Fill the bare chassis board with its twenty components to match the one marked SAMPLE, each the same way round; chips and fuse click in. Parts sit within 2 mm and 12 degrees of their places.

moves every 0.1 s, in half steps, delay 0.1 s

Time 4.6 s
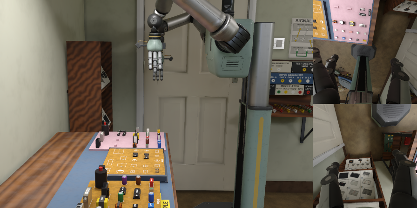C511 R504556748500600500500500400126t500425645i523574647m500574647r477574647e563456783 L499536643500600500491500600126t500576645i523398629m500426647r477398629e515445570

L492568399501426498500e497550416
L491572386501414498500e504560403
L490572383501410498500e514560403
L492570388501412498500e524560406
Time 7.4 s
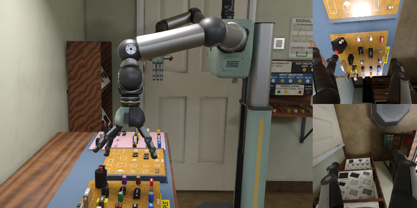C511 R504555747500600500501500400126t500425645i523574647m500574647r477574647e563457783 L480585476500600491600500495126t500576645i523398629m500426647r477398629e543493513

L501496492497492501500
L503498499
hold
hold
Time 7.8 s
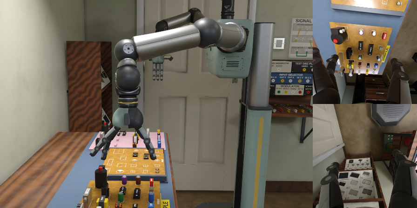C511 R504555747500600500500500400126t500425645i523574647m500574647r477574647e563457783 L480585474500600490600500501126t500576645i523398629m500426647r477398629e542493514

hold
hold
L503496503
hold
L503496503
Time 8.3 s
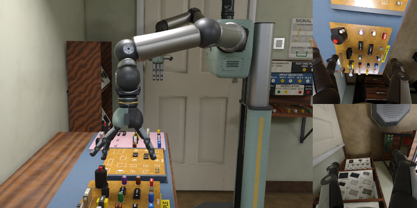C511 R504555747500600500500500400126t500425645i523574647m500574647r477574647e563457783 L479585474500599490600500501126t500576645i523398629m500426647r477398629e542493514

hold
hold
L505498510500506500500t500498500m500502500
L507498526502514501500t500495500m500505500
L513496558502530501500t500492500m500508500e539490482
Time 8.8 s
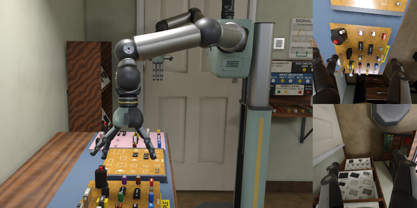C511 R504555747500600500500500400126t500425645i523574647m500574647r477574647e563457783 L480585475500600490600500497126t500574645i523398629m500428647r477398629e545492512

L515496591502546501500t500490500m500510500e551486478
L519498616502560501500t500490500m500510500
L522498630503568499500t500491500m500510500
L522496636503572499500t500493500m500510500
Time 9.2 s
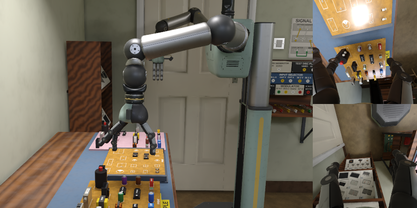C511 R504555747500600500500500400126t500425645i523574647m500574647r477574647e563456783 L483585496496600492592500460105t500563646i523398629m500440647r477398629e557491507

L521498634503572497500t500494500m500511500
L521498634503572497500t500494499m500511500
L522498638503574497500t500493499m500511500e483490506
L523498634503572497500t500492499m500511500e471486510
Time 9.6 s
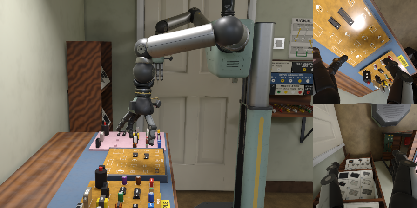C511 R504555747500600500500500400126t500425645i523574647m500574647r477574647e563456783 L488584526494600495557499418085t500555645i523398629m500453647r477398629e558491507

L522498638503572497500t500492500m500511500e458486514
L522500638503572497500t500491500m500512500e445486522
L522498636503572497500t500491500m500512500e433482531
L521498634501572496500t500491500m500512500
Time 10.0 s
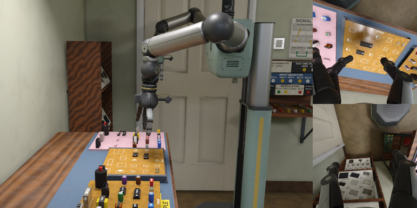C511 R504555747500600500500500400126t500425645i523574647m500574647r477574647e563456783 L492584556494600499506500400062t500547645i523398629m500466647r477398629e546488512

L522498636501572496500t500491500m500512500
L520500635501572496500t500490500m500506500
L520498637501572498500t500489500m500506500e403482579
L522498636501572498500t500489500e403480594
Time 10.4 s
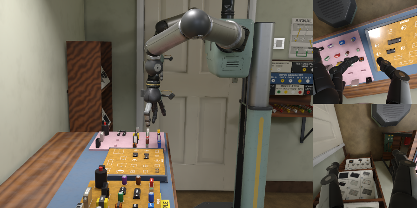C511 R504555747500600500500500400126t500425645i523574647m500574647r477574647e563456783 L497584586497600501452500412040t500536645i523398629m500478647r477398629e526484526

L523498634501572498500t500488500e409486609
L523500634501572498500t500497499m500502499e416494618
L521506634498572499500t500493498i500502502m500511496r500502502e422500629
L520524631498570499500t500498500i500499500m500499500r500499500e432512639
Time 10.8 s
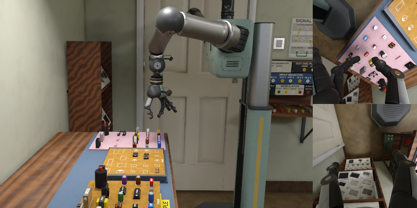C511 R504555747500600500500500400126t500425645i523574647m500574647r477574647e563456783 L502585616499600501413500451027t500527645i523398629m500482646r477398629e506482553

L521544623500564500500t500496500m500497501e448528634
L518560601500554500500t500497501
L513568569500538500500t500496499i500501500m500506498r500501500
L508568535502520501500t500491497i500503503m500516494r500503503
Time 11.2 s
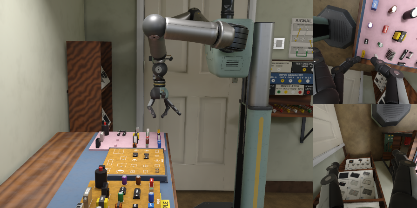C511 R504556748500600500500500400126t500425645i523574647m500574647r477574647e563456783 L506596640500600499400500493023t500522645i523398630m500482646r477398630e498490578

L503560510502508501500t500500501i500499499m500499500r500499499
L503542499t500501501i500496496m500492502r500496496
L501522496i500497497m500490503r500497497
L501508498
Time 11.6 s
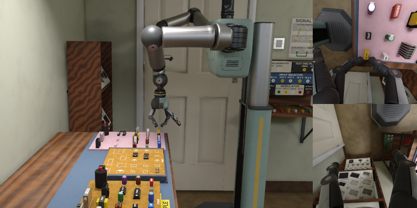C511 R504555747500600500501500400126t500425645i523574647m500574647r477574647e563456783 L506607643500600500400500500019t500520645i523398630m500484646r477398630e497497581

hold
hold
hold
hold
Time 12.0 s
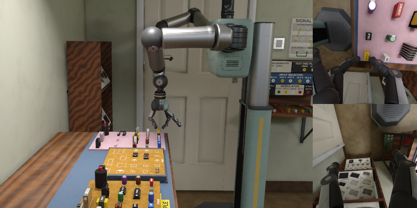C511 R504555747500600500500500400126t500425645i523574647m500574647r477574647e563456783 L506608644500600500400500500021t500520645i523398629m500481646r477398629e497497581

hold
L501500496
L502500494
hold
hold
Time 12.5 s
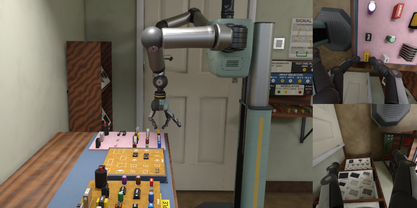C511 R504555747500600500500500400126t500425645i523574647m500574647r477574647e563456783 L506608643500600500400500500021t500520645i523398629m500481646r477398629e498497581

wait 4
L499504502
L496512505
L497518503502498501500
L498522499
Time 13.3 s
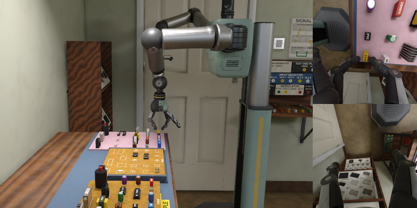C511 R504556747500600500500500400126t500425645i523574647m500574647r477574647e563456783 L505610644500600501400500499021t500520645i523398629m500481646r477398629e498499582

L499518497
L501508498
hold
hold
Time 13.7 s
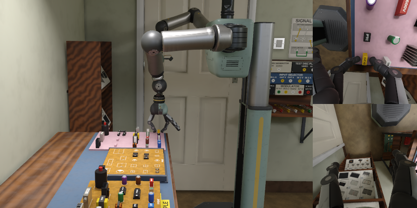C511 R504555747500600500501500400126t500425645i523574647m500574647r477574647e563456783 L505613644500600501400500499021t500520645i523398629m500481646r477398629e498501582

hold
Lt500497500m500502500
Lt500496500m500504500
Lt500496500
Lt500496500m500504500
Lt500496500m500504500
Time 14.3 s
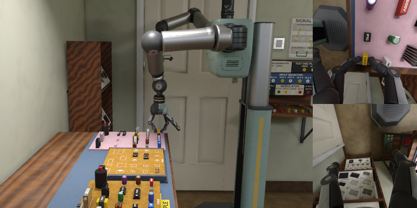C511 R504555747500600500500500400126t500425645i523574647m500574647r477574647e563456783 L505613644500600501400500499014t500517645i523398629m500485646r477398629e498501582

Lt500496500m500504500
L503500499t500498499m500503499
Lt500495498i500504503m500509497r500504503
Lt500491496i500506505m500514494r500506505
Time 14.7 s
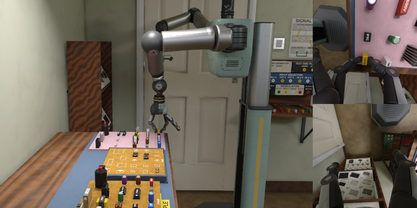C511 R504555747500600500500500400126t500425645i523574647m500574647r477574647e563456783 L505613644500600501400500499009t500514644i523399630m500488646r477399630e498501582

Lt500491496i500506505m500514493r500506505
L501496498t500490496i500506505m500514494r500506505
L501490498i500506505r500506505
L502474488i500507505r500507505
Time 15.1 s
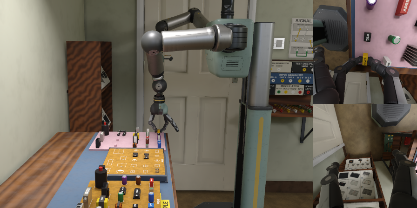C511 R504556747500600500500500400126t500425645i523574647m500574647r477574647e563456783 L505612644500600501400500499007t500513644i523406636m500489646r477406636e498501582

L500458472i500507504r500507504e501462473
L495452443i500507504r500507504
L494456406i500507504r500507504
L491470379i500507504r500507504
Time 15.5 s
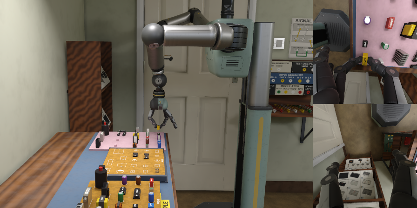C511 R504556748500600500501500400126t500425645i523574647m500574647r477574647e563456783 L504603632500600501400500499007t500513644i523415641m500489646r477414641e500492568

L489486368
L491496362499500497500e556482382
L492498367i500503501r500503501e565492388
L490498366e583514379
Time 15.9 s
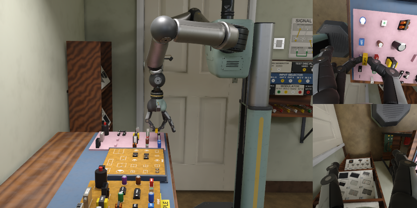C511 R504555747501600500500500400126t500425645i523574647m500574647r477574647e563456783 L501601603501600501400501499007t500513644i523420644m500489646r477420644e512489541

L490500364e596528384
L493502363
L489498362
L490500364
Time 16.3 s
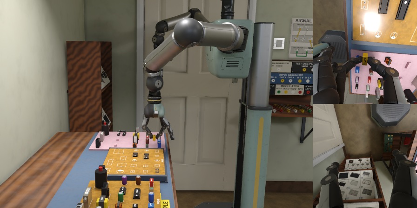C511 R504555747500600500501500400126t500425645i523574647m500574647r477574647e563457783 L499601573501600501400501499007t500513644i523422645m500489646r477422645e534493519

L490500366e583516449
L491500369e573512463
L490500364498500499500
L489500364
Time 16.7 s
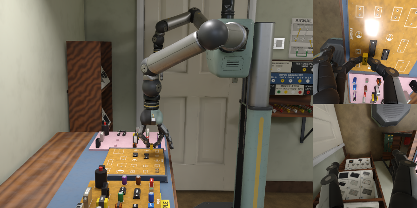C511 R504555747500600500500500400126t500425645i523574647m500574647r477574647e563456783 L496602543501600501400501499007t500513644i523422645m500489646r477422645e551495509

L490498366500500500500
L491502375
L492508395
L495514421
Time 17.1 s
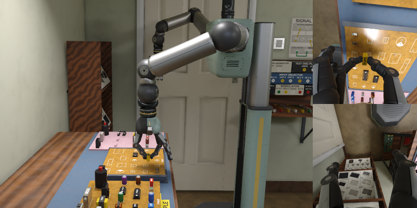C511 R504555747500600500500500400126t500425645i523574647m500574647r477574647e563456783 L493603516501600502400501499007t500513644i523422645m500489646r477422645e557496507

L498518459
L500518483
L501510496
L502504501
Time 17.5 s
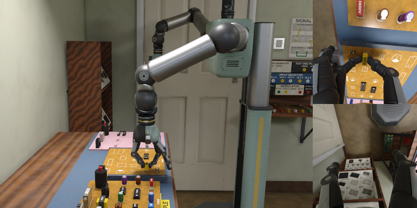C511 R504555747500600500500500400126t500425645i523574647m500574647r477574647e563456783 L493607510501600501400501499007t500513644i523422645m500489646r477422645e556497508

hold
hold
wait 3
L503498503
hold
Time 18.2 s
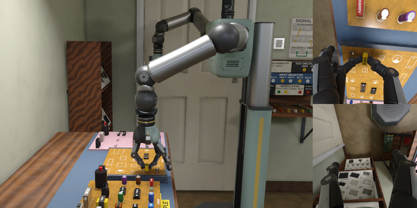C511 R504555747500600500500500400126t500425645i523574647m500574647r477574647e563456783 L493607510501600501400501499007t500513644i523422645m500489646r477422645e556497508

L501498503
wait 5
L499498502
L497498501
L496498500
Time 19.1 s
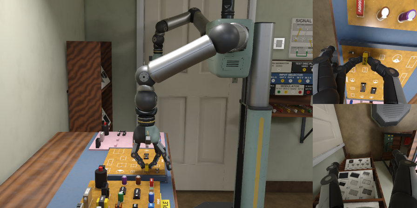C511 R504555747500600500500500400126t500425645i523574647m500574647r477574647e563456783 L492607510501600501400501499007t500513644i523422645m500489646r477422645e556497508

hold
L500500500
hold
L502502501
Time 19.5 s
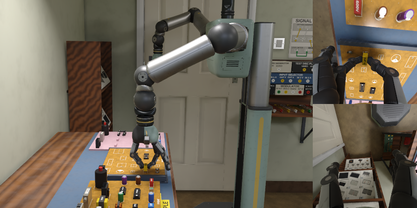C511 R504555747500600500500500400126t500425645i523574647m500574647r477574647e563456783 L492607510501600501400501499007t500513644i523422645m500489646r477422645e555497508

L502504501
hold
L502502501
hold
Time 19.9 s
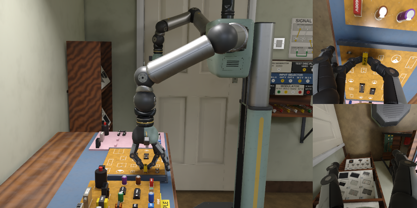C511 R504555747500600500501500400126t500425645i523574647m500574647r477574647e563456783 L491608510501600501400501499007t500513644i523422645m500489646r477422645e555497508

hold
L502498501
L502494501
L502494501
